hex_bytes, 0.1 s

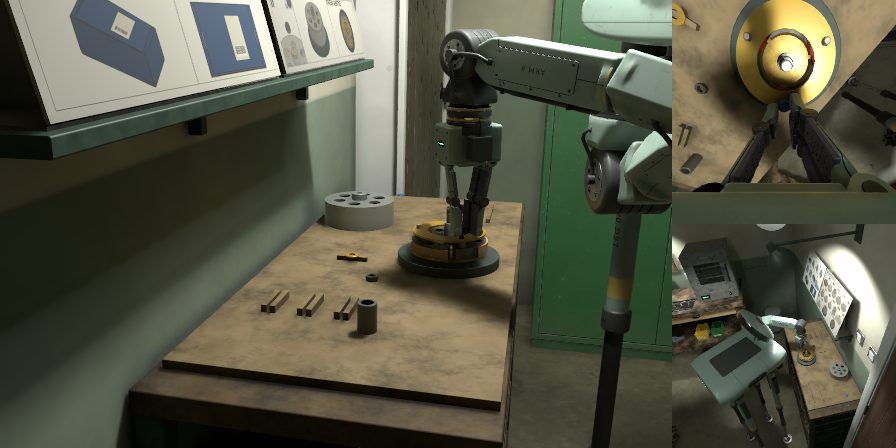R 191 292 1051, 0 100 0, 96 0 29, 14. Camera 1244, 0 27 96, 100 1 0

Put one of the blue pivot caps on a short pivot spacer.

800800827800800800F03
